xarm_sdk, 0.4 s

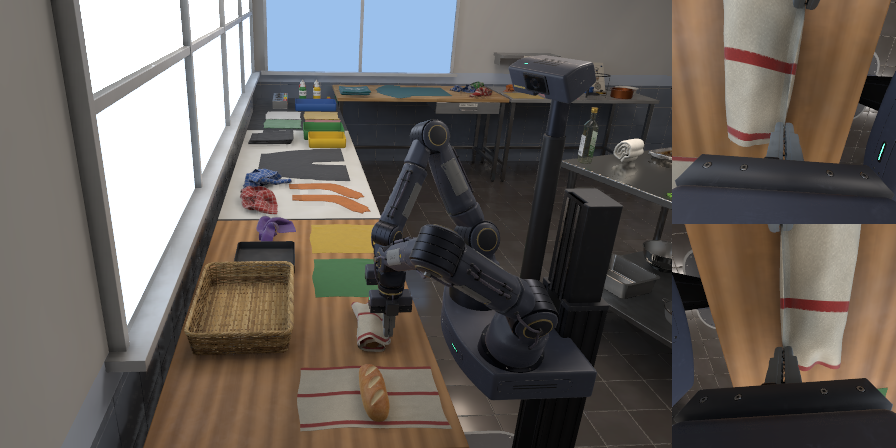R 347 -131 45, -1 0 -100, 100 0 -1, 2. L 356 18 44, -1 -1 -100, -100 0 1, 2. Base. Camera 613 1289 905, -8 -92 -39, -100 7 2
right.set_servo_cartesian([346.7, -131.0, 44.9, -179.6, 0.1, 90.1])
right.set_gripper_position(15)
left.set_servo_cartesian([355.8, 18.2, 44.1, 179.7, -0.3, -90.2])
left.set_gripper_position(15)
base.move(0.0, 0.0, 0.0)

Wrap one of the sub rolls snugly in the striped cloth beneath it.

right.set_servo_cartesian([348.3, -131.2, 38.3, -179.5, 0.0, 90.1])
right.set_gripper_position(24)
left.set_servo_cartesian([357.5, 18.3, 37.2, 179.7, -0.2, -90.2])
left.set_gripper_position(16)
